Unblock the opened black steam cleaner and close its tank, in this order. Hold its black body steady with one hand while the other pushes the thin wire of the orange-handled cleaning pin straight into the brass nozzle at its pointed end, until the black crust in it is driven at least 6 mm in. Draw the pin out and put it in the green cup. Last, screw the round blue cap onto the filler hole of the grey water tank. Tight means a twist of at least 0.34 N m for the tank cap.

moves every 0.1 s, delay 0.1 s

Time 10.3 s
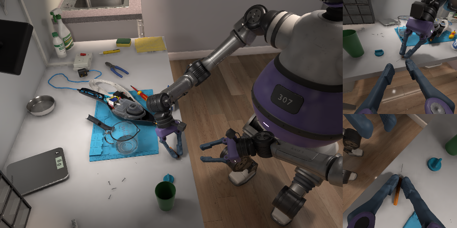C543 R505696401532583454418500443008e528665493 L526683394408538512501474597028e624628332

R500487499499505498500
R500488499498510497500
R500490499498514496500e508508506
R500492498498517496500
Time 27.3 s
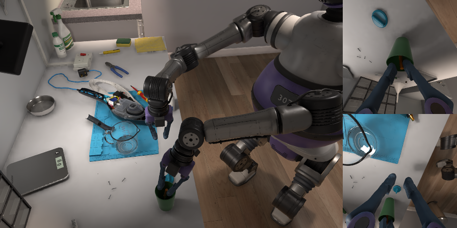C543 R489670403500600500599500512020e512636477 L495675352466591475585519452017e591606367

hold
L500499500
L500495500
R500500499 L502489501
R502501495 L509483502
R504503488 L518480503
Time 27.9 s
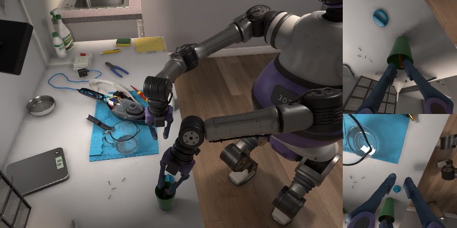C543 R489671402500600500599500512020e512636476 L495672352466591475585519452017e593601364

R506505476 L530484504
R508507465499500500500 L541491504
R511509458 L547495504500500499500
R512511456 L547496505
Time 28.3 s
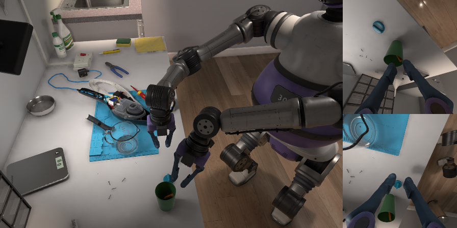C543 R492673392501600500599499512020e515635467 L507666354465590475585519451017e601589354

R510516462 L543497505
R507522472 L537497504
R503521485 L526498502
R501515495 L515499501
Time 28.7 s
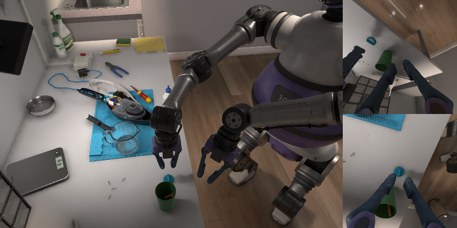C543 R496680376501600500599499512020e523632452 L526664356466590475585519451017e612577345

R500508499 L506500501
hold
R500500500 L500500500
hold
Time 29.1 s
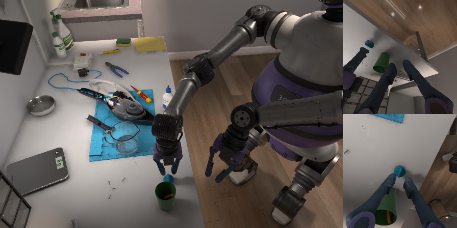C543 R497684375501600500599500512020e524633450 L530664357466591475586519452017e614575344

R500501501
R500504500
R500509500500501500500
R500516500500502501500
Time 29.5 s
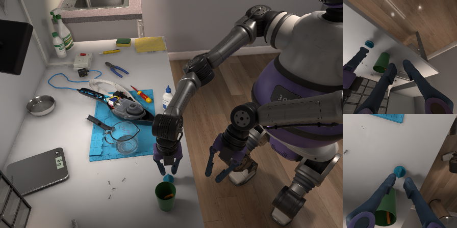C543 R497685375500600500599500512020e525633450 L530664357466591475586518452017e614575344

R500521501
R500519501501501500500
R499514500
R500509499
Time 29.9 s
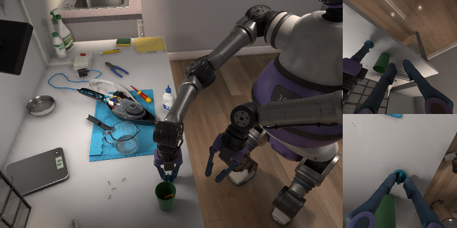C543 R497693375500600500599500510020e526636449 L530664357466591475586518452017e614575344

R500506500
R500503500
R500502500500500500490
R500502500500500500490
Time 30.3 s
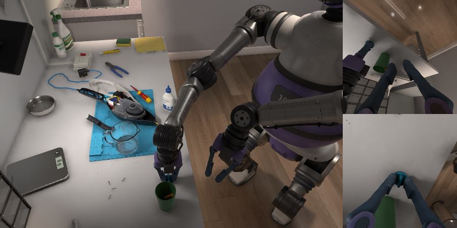C543 R497695375500600500599500510020e527636449 L531663357466591475586518452017e614575344

R500502500500500500490
hold
R500501500500500500490
hold
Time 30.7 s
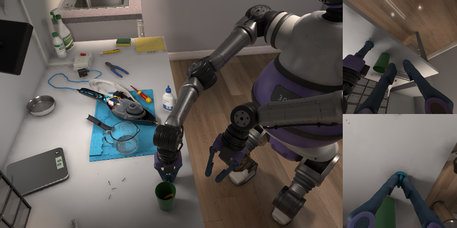C543 R497695375500600500599500510006e527636449 L530664357466591475586518452017e614576344

hold
hold
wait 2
R500500501
R500495501
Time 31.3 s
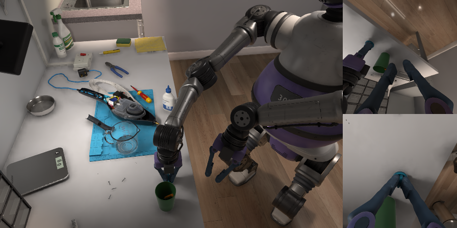C543 R497695375500600500599500510004e527636450 L530664357466591475586518452017e614575344

R500487501500499500500
R498474505500497500500
R496467512500493500500
R495470520500488500500
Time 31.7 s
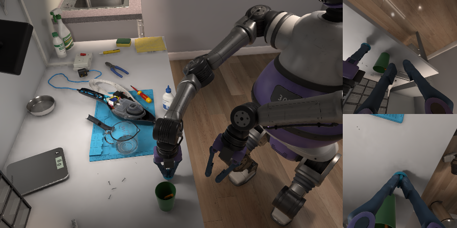C543 R496687377499600500599501514004e524635452 L530664357466591475586518452017e614575344

R494478527500484499500
R492484531500482499500
R492486531501482499500
R492486530501483500500
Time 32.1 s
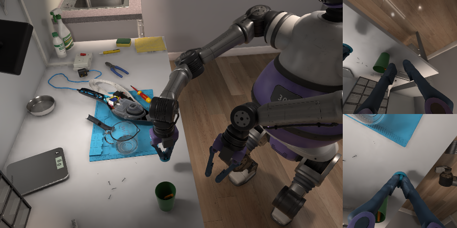C543 R493677391500600500591500541004e515635467 L530664357466591475586518452017e614576344

R492487530501483500500
R491488530500482499500
R490489530500482499500
R489490530500482500500
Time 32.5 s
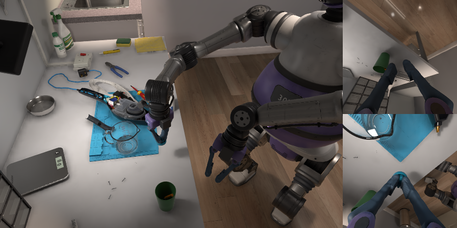C543 R489672403500600500579500561004e511634477 L530664357466591475586518452017e614576344

R489490530501482500500
R488491530501483500500e492487528
R487492529500483500500e493486529
R486494529500482500500
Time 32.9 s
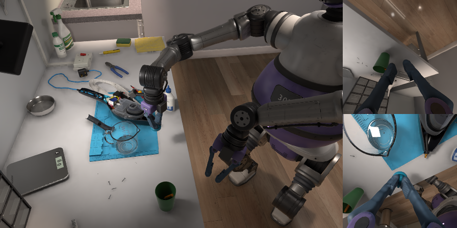C543 R484668416499600500559500580004e507630489 L530663357466591475586518452017e614575344

R485496530500482499500
R484496530501483499500
R484496529501482500500
R483497529500482500500
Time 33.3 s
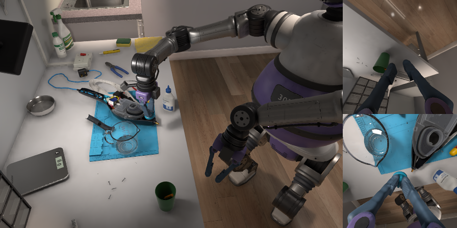C543 R477666429500600500535500594004e505627501 L530664357466591475586518452017e614575344

R482498530500482500500
R482498530500483500500
R483497529500483500500
R484498527500483500500
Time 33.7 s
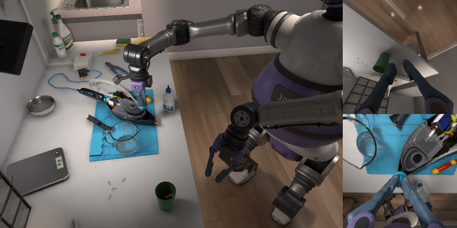C543 R468664444500600500505500600004e506624513 L530664357466591475586518452017e614575344

R486498524500485501500
R490499517500490501500
R494499510501494500500
R497499505501497500500
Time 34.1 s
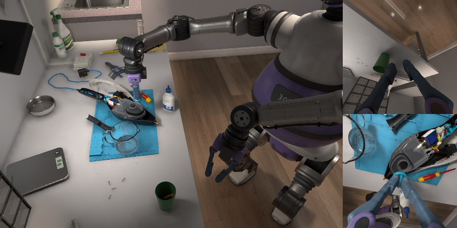C543 R463664451499600500489500599004e506622518 L530664357466591475586518452017e614575344

R499500501500499500500
R500500500
hold
R500500500
R497503499
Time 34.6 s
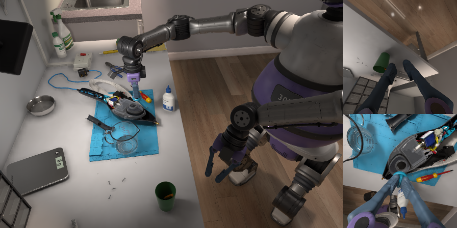C543 R463664452500600500488500599004e506622518 L530664357466591475586518452017e614575344

R493507499
R489513498
R487516498
R491515498
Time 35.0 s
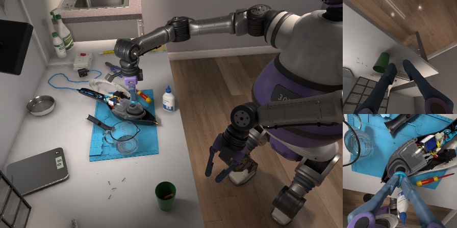C543 R459668451500600500488500599004e506623516 L530664357466591475586518452017e614575344

R497512499
R499509500
R500506501
R500505500
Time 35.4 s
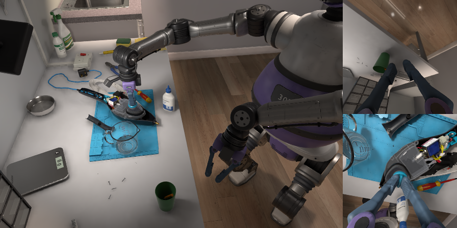C543 R458672451499600500488500599005e506625515 L530663357466591475586518452017e614575344

R500506500
hold
hold
R500507500500510498500
R500509500500529498500
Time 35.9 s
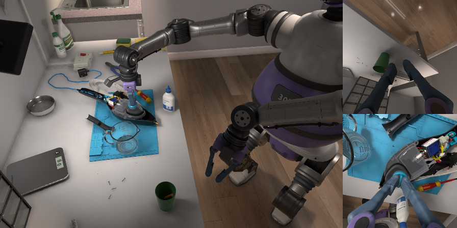C543 R458673451499600500488500599004e506625515 L531663357466591475586519452017e614575344

R500510500500541499500
R500511500500545498500
R500512500500546498500
R500512500500546499500
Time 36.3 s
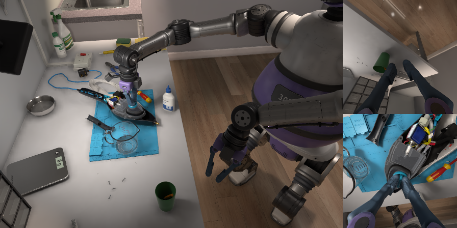C543 R458673451499600500549501587004e507626514 L531663357466591475585519452017e614575344

R500512500499546498500
R500512500499544498500
R500512500499540499500
R500512500499526499500
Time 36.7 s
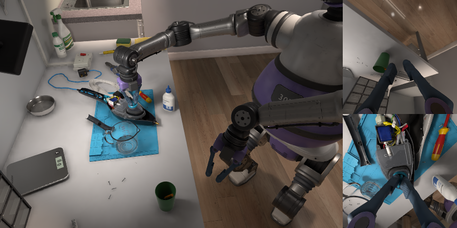C543 R458673451499600500592501538004e507628514 L531663357466591475585519452017e614575344

hold
R500512500500503499500
hold
hold
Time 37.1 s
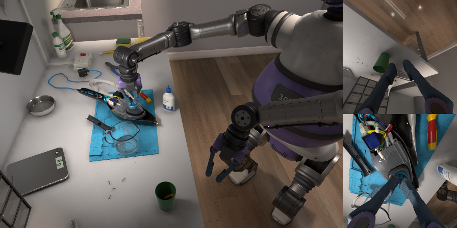C543 R458673451499600500597501523004e507628514 L531663357466591475585519452017e614575344

hold
R500514500499504499500
R500516500499510499500
R500517500500513498500
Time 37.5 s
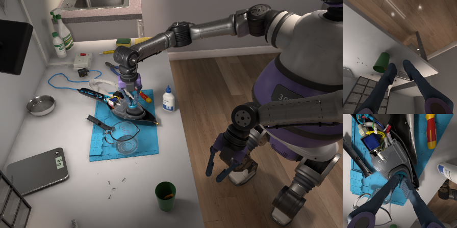C543 R458673451498600500598501518004e507628514 L531663357466591475585519452017e614575344

R500518500500512498500
R500519500499510499500
R500519501500510499500
hold
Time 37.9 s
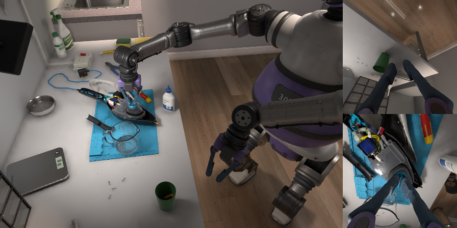C543 R458673451498600499600502504004e507629514 L531663357466591475585519452017e614575344

hold
R498503500500500500500
hold
hold
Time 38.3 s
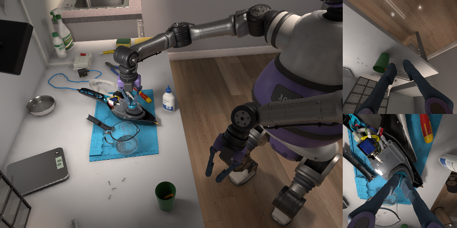C543 R457673451498600499600502503004e507629514 L530664357466591475586518452017e614575344

hold
R500501500500500500500
hold
hold
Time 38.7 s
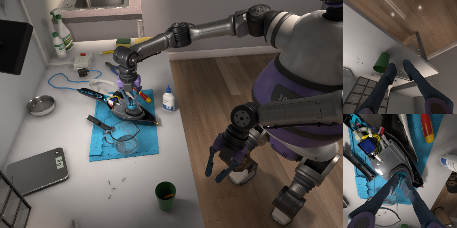C543 R457673450498600499600502504004e507629514 L530663357466591475586518452017e614575344

hold
hold
R500500500500500500500
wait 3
R500500500500501500524
hold
hold
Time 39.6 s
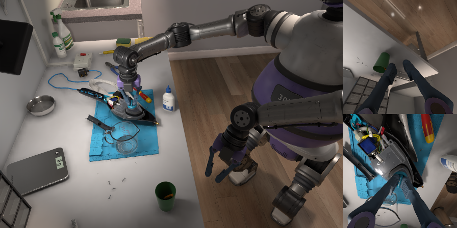C543 R457673450498600499600502504011e507629514 L530664357466591475586518452017e614575344

hold
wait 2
R501506501500500500540 L500500500500500500540
R503506502500499500540 L500500500500500500540
R505494503500499500540 L499500500500500500540
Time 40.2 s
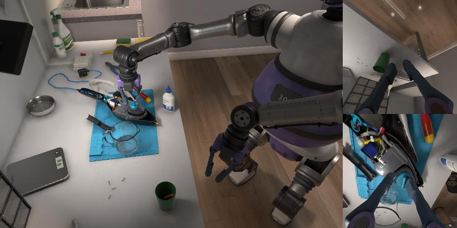C543 R457672451497600499600503504040e507628514 L531663357466591475586519452027e614575344

R509479502500497499540 L499501500500500500540
R517466506500492500531 L500500500500500500540
R527465510500488500500 L501500500500500500533
R529471511500487500500
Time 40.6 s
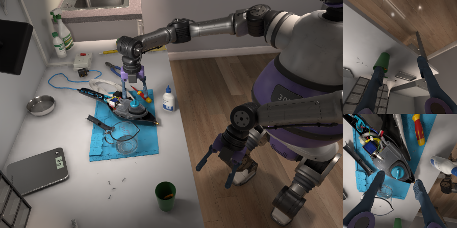C543 R463662453498600499599502513075e507626518 L530664357466591475586518452093e614575344

R526477510500487500500
R520484507500490499500
R512490505500494499500e501492508
R505495502
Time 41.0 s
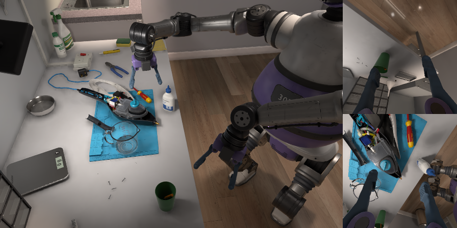C543 R473653457498600498596502529100e509623526 L530664357466591475586518452100e614575344

hold
hold
hold
hold
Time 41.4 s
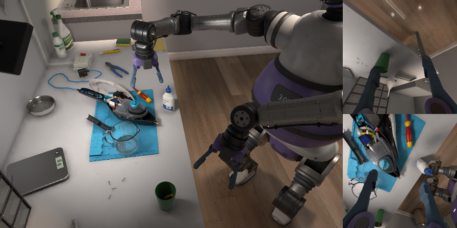C543 R474652457498600498595502530100e509621527 L530664357466591475586518452100e614575344

hold
hold
hold
hold
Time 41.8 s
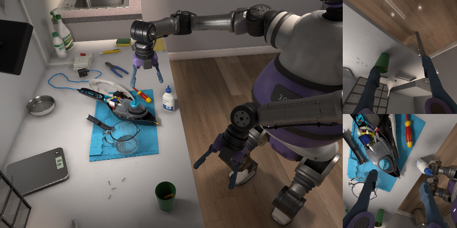C543 R474652457498600498595502530100e509621527 L530664357466591475586518452100e614575344

hold
hold
hold
hold
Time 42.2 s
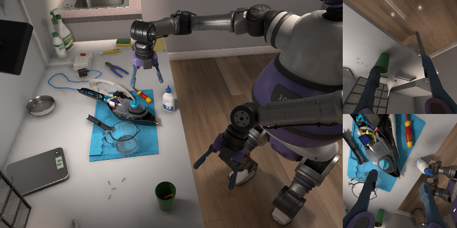C543 R474652457498600498595502530100e509621527 L530664357466591475586518452100e614575344

done
